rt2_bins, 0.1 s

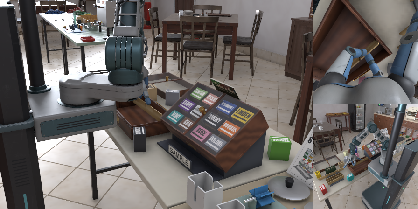R 365 250 74, 1 2 -100, 100 1 1, 0, tips 0 -8 157, 127 0 135, 0 8 157, -126 0 136. Base. Camera -166 -1065 594, 40 84 -37, 90 -43 1

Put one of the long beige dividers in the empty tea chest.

0 128 128 127 129 128 128 255 128 128 128 128 128 128 128 128 128 128 128 128 128 128 128
